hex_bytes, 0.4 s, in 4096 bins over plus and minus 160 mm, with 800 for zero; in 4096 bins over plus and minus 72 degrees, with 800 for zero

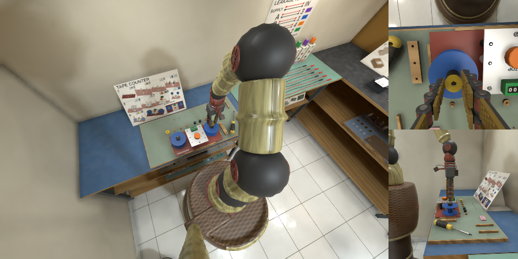R 117 794 496, 0 100 -1, -93 0 -38, 27. Camera 1728, 0 87 49, 100 0 0

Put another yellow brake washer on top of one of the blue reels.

8057FD86E800800800D62
